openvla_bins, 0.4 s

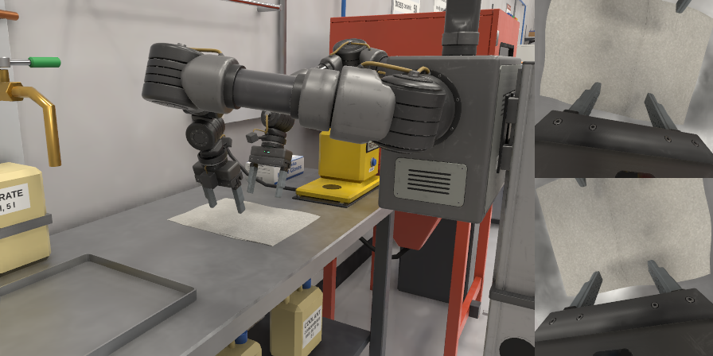R -8 36 1311, -18 98 -6, -85 -12 51, 81. L -102 67 1186, 18 84 51, 85 13 -52, 78. Camera 405, 0 -97 -24

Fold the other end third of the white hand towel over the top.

69 123 159 129 129 128 187 76 122 160 128 128 128 193
